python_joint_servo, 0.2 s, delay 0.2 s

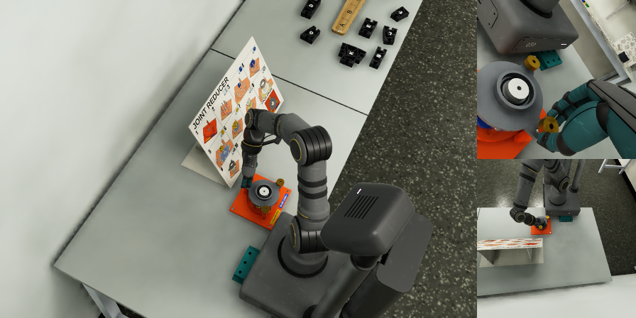R joints 54 26 16 111 17 75 -153, 318 -141 93, 4 3 -100, -27 96 2, 19, tips 13 23 104, 18 55 105, 4 54 106. Torso joints 587. Base. Camera 24 613 1598, 20 -46 -86, -88 -47 4
arm.servo_j([0.949, 0.453, 0.283, 1.942, 0.296, 1.302, -2.676])
arm.gripper.move(0.019)
arm.move_thumb(0.013, 0.023, 0.104)
arm.move_index(0.018, 0.055, 0.105)
arm.move_middle(0.004, 0.054, 0.106)
torso.move(0.587)
base.move(0.000, 0.000, 0.000)

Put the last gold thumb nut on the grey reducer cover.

arm.servo_j([0.948, 0.479, 0.282, 1.943, 0.295, 1.276, -2.686])
arm.gripper.move(0.004)
arm.move_thumb(0.013, 0.030, 0.103)
arm.move_index(0.017, 0.050, 0.104)
arm.move_middle(0.004, 0.051, 0.105)
